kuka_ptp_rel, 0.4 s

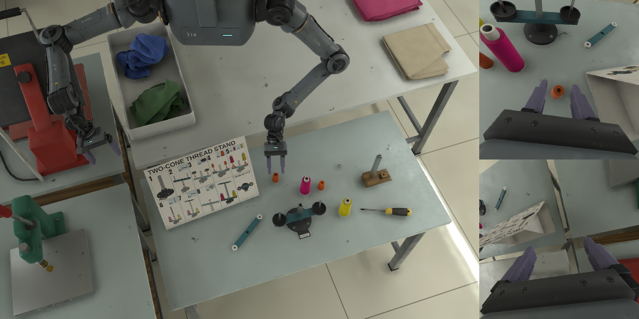R joints 60 71 -61 99 -75 2 -80, 484 -388 343, 17 28 -94, 27 -94 -23, 94. L joints 0 47 -66 101 35 -42 -127, 373 257 69, 68 6 -73, 9 -100 0, 46. Torso joints 547. Base. Camera 1384 242 1899, -50 -7 -86, -6 100 -4

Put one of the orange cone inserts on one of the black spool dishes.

R: PTP_REL {A1 -0.02, A2 -0.04, A3 -0.01, A4 0.03, A5 0.04, A6 -0.02, A7 0.06}
L: PTP_REL {A1 0.99, A2 -3.28, A3 -0.29, A4 -6.57, A5 -1.09, A6 2.90, A7 1.07}
